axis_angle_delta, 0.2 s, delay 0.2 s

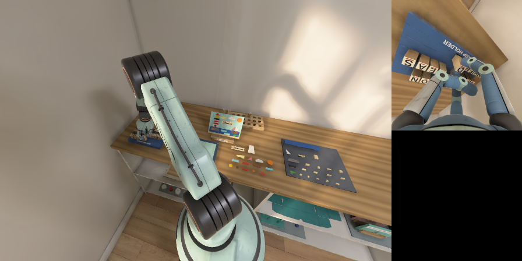R 460 -349 69, 25 4 -97, 96 13 26, 26, tips 0 28 102, 17 8 150, -14 7 150. Base. Head -73 46. Camera -8 133 728, 20 -67 -72, -96 -28 0

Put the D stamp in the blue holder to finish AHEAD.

position: 0.1 0.0 -0.3; gripper: 1.1; thumb: 0.0 0.0 -0.1; index: -0.4 -0.1 -0.1; middle: 0.4 -0.1 -0.1
head: 0.1 0.0
